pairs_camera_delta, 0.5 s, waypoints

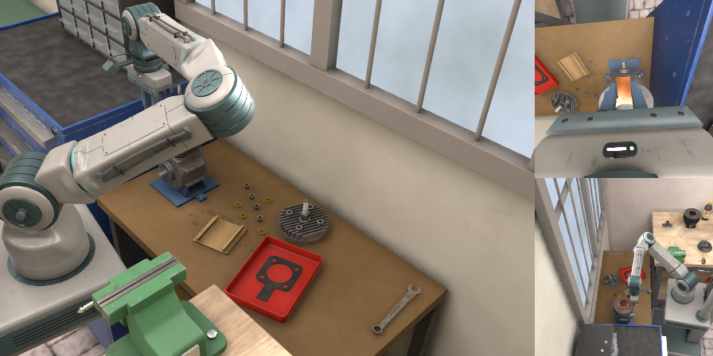R -265 -150 1313, -2 79 62, -68 -46 56, 24. Base. Camera 943, 2 -79 -61

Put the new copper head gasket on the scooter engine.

position x=+0 y=+10 z=+8 rotation rx=+0.1 ry=+0.0 rz=-0.1 grip=-24
